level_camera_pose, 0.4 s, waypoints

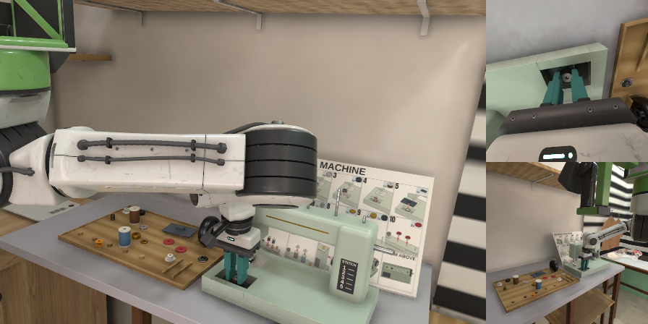R 16 491 783, 5 100 8, -87 0 50, 20. Base. Camera 540, 2 27 96, 100 -6 0
R504623446505600508413500550020 B500500500

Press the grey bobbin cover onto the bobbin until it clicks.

R504621446504600507413500550035
